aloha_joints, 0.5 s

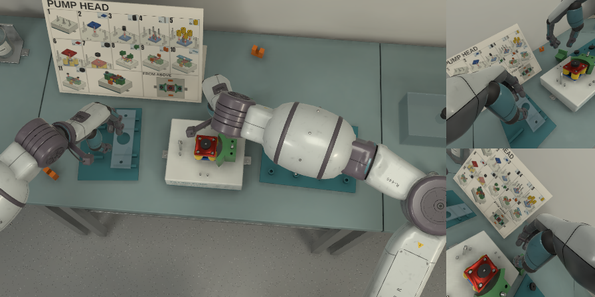R joints 148 26 -100 101 77 -71 59, 777 64 170, 0 -9 -100, 95 32 -3, 27, tips 21 34 153, 33 82 155, 9 82 155. L joints -13 104 59 116 96 -56 29, 682 338 155, -5 -20 -98, -97 24 0, 28, tips 22 -34 153, 34 -82 154, 9 -83 155. Torso joints 292. Base. Camera 250 21 1437, 32 2 -95, 8 -100 1
[-0.233, 1.807, 1.029, 2.026, 1.670, -0.982, 0.512, 0.24, 0.022, -0.034, 0.153, 0.034, -0.082, 0.154, 0.009, -0.083, 0.155, 2.576, 0.445, -1.739, 1.757, 1.346, -1.233, 1.027, 0.23, 0.021, 0.034, 0.153, 0.033, 0.082, 0.155, 0.009, 0.082, 0.155, 0.292, 0.000, 0.000, 0.000]

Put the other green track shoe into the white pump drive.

[-0.234, 1.808, 1.028, 2.026, 1.669, -0.981, 0.512, 0.24, 0.022, -0.033, 0.153, 0.034, -0.082, 0.155, 0.009, -0.083, 0.155, 2.515, 0.500, -1.738, 1.716, 1.443, -1.053, 0.209, 0.55, 0.021, 0.014, 0.153, 0.033, 0.101, 0.155, 0.009, 0.101, 0.155, 0.293, 0.000, 0.000, 0.000]
